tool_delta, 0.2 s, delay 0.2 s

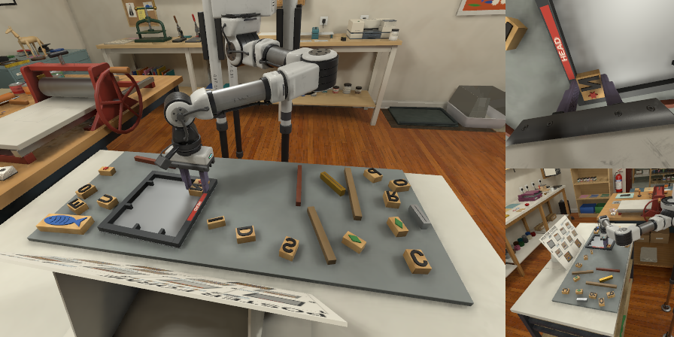R -174 425 510, -1 100 0, -97 -1 25, 41. Base. Camera 469, -2 59 81, 100 4 0

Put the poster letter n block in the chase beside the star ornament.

R500500500501501500515
